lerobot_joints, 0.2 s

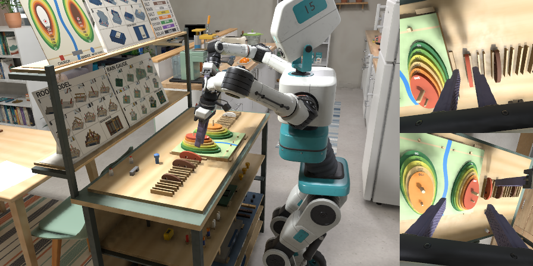R joints 111 34 -90 90 122 -75 -120, 481 -32 1088, 3 50 -87, 5 86 50, 82. L joints 132 42 -126 117 -77 66 62, 454 186 975, 24 -2 -97, 7 100 0, 27. Torso joints 326. Base. Camera 8 1482 1574, 30 -88 -38, -95 -31 -4
{"right_j1.pos": 111.2, "right_j2.pos": 34.0, "right_j3.pos": -90.5, "right_j4.pos": 89.8, "right_j5.pos": 122.5, "right_j6.pos": -75.0, "right_j7.pos": -119.5, "right_grip.pos": 64, "left_j1.pos": 132.1, "left_j2.pos": 41.8, "left_j3.pos": -125.7, "left_j4.pos": 116.7, "left_j5.pos": -77.2, "left_j6.pos": 66.3, "left_j7.pos": 62.0, "left_grip.pos": 21, "t1.pos": 326.2, "forward.pos": 0.0, "left.pos": 0.0, "turn_left.pos": 0.0}

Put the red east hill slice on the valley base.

{"right_j1.pos": 111.1, "right_j2.pos": 34.2, "right_j3.pos": -90.4, "right_j4.pos": 90.0, "right_j5.pos": 122.4, "right_j6.pos": -74.9, "right_j7.pos": -119.6, "right_grip.pos": 64, "left_j1.pos": 129.0, "left_j2.pos": 43.6, "left_j3.pos": -123.9, "left_j4.pos": 118.1, "left_j5.pos": -81.2, "left_j6.pos": 67.0, "left_j7.pos": 63.8, "left_grip.pos": 16, "t1.pos": 326.5, "forward.pos": 0.1, "left.pos": 0.0, "turn_left.pos": 0.0}
